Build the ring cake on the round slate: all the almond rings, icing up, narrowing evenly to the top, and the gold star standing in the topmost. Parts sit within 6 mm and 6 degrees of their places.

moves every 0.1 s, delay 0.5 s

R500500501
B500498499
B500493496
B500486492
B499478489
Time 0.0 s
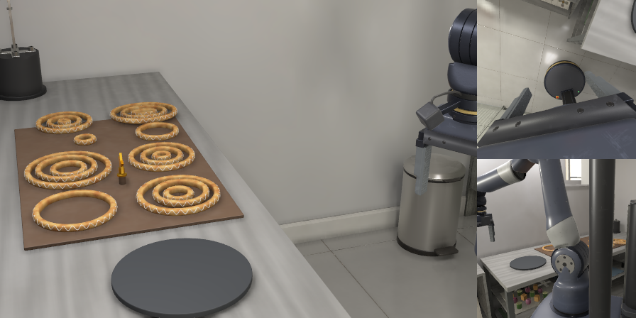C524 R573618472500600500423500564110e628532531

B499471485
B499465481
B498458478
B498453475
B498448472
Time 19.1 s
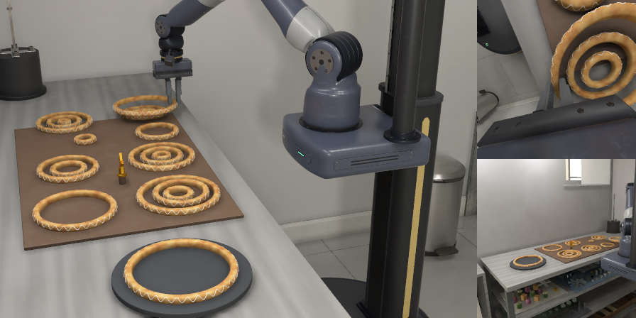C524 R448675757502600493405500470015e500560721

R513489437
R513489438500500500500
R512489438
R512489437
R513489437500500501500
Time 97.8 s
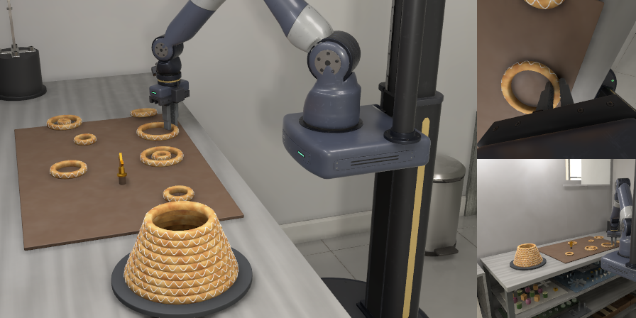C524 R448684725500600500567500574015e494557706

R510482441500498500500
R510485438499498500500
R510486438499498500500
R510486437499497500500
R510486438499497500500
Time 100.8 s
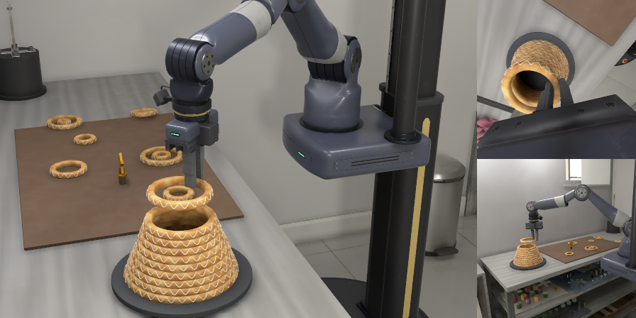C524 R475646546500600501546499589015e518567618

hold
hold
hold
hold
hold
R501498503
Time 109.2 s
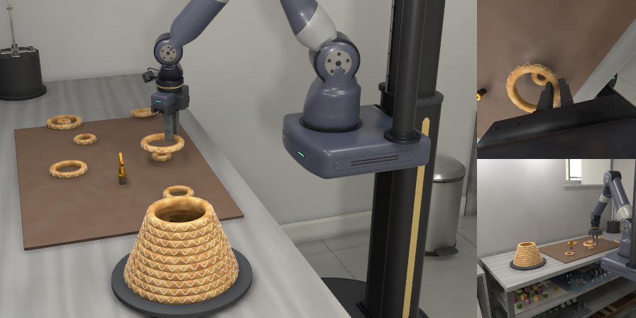C524 R453671674500600500544500590015e505545677

R510488438499496500500
R510488436499496500500
R509488437499496500500
R509488438499496500500
R509488437499496500500
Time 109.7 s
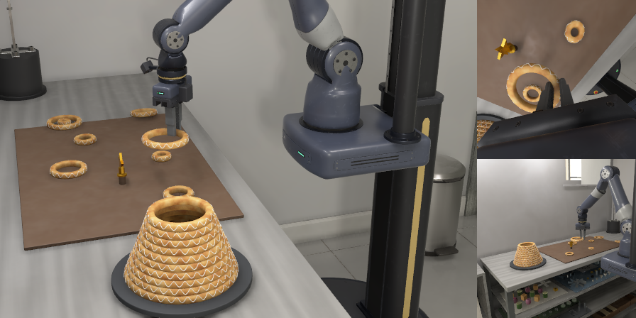C524 R458657642500600501539499592015e515540665

R509487436499496500500
R509488438499496500500
R509488438500496500500
R509487438500497500500
R510488437499497500500
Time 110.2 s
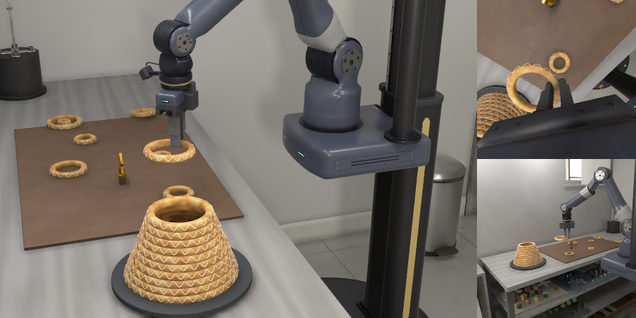C524 R463649604500600500531500595015e518545647

R510489438499497500500
R509493442499498500500
R507502454
R504511470499499500500
R502511485
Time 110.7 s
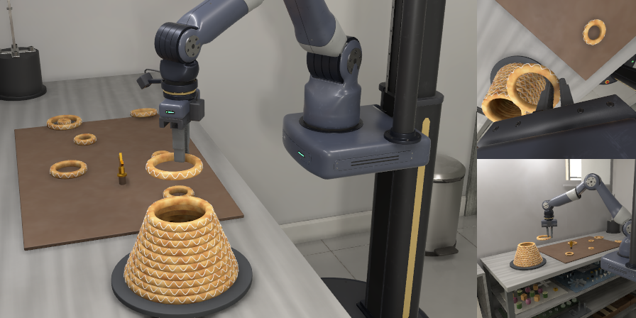C524 R468644572500600501525499597015e517553633

R501508496
hold
R500500502
hold
hold
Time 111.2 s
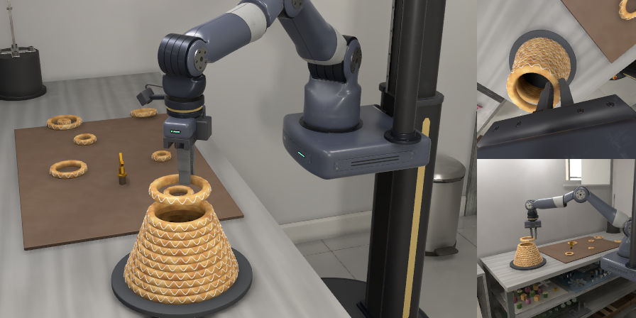C524 R472643545500600501522499598015e516571616

hold
hold
R501498502
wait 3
R500505502
R500510502
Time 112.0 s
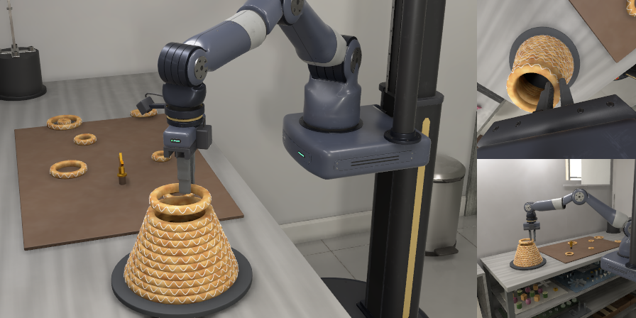C524 R472646543500600500521500598015e516572615

R500510502
R500506502500500500510
R500502501
R501500501
hold
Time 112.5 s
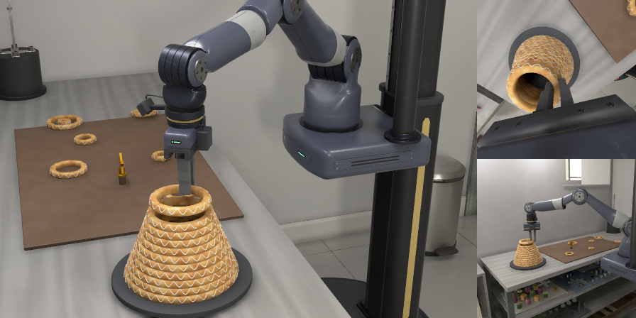C524 R472647544500600500521500598015e516572615

hold
hold
R500488501
R499478504
R490477521499499501500
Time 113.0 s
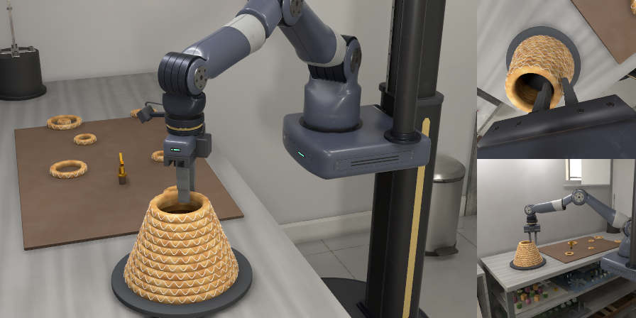C524 R472650544500600500521500598025e515573614

R479484540500498502500
R471493553501498502500
R469503556501499503500
R469508558501499504500
R469508559501498504500
R468508559501497504500
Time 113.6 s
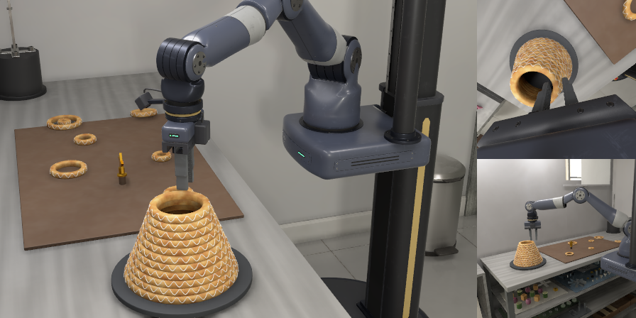C524 R468643550499600500520500598025e515565621

R468508559501497504500
R469508558501498504500
R467508559501498505500
R468508557501497505500
R468508558501497505500
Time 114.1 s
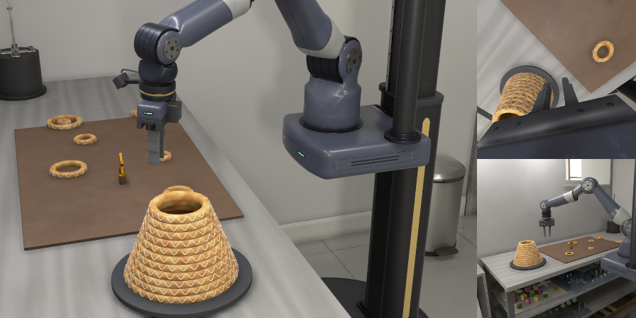C524 R451645581493600501517500599025e510554637

R468507557501497505500
R467508559501497505500
R468509559500497505500
R468508558500497506500
R468507558501497506500
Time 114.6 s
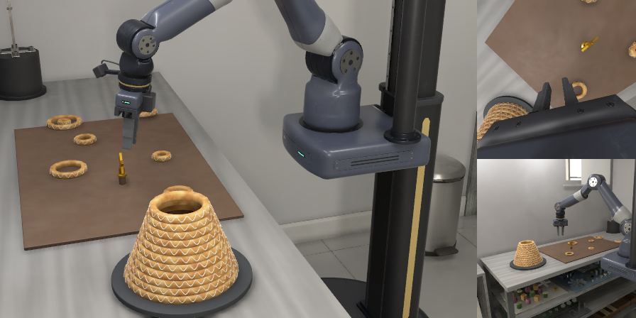C524 R435650609486599502512500599025e506551649

R469508557501498505500
R468509558501498505500
R467508558500497505500
R468507556500497505500
R468508558500498505500
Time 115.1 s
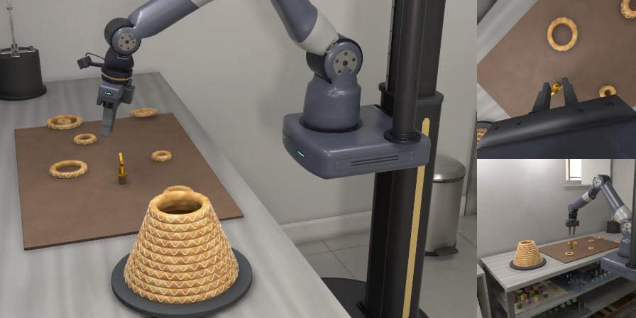C524 R417655641476597501506501600025e499552662

R468508557500498505500
R468508558501498504500
R468508558501498504500
R469508556500498504500
R470510555500498504500
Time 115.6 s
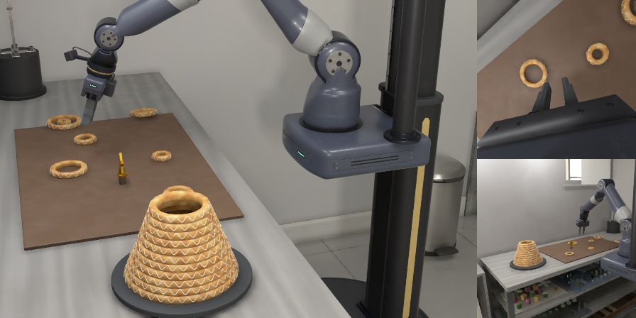C524 R399660672468595500501501600025e489558677

R471513553500499503500
R477517541500499503500
R486520526
R494516512
R499509503
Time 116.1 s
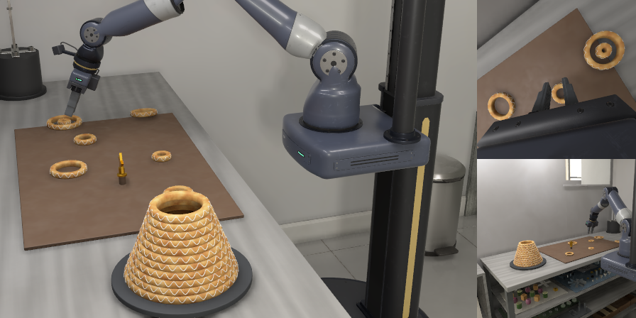C524 R379665707461592498496500600025e477577696

R500503499
hold
hold
hold
hold
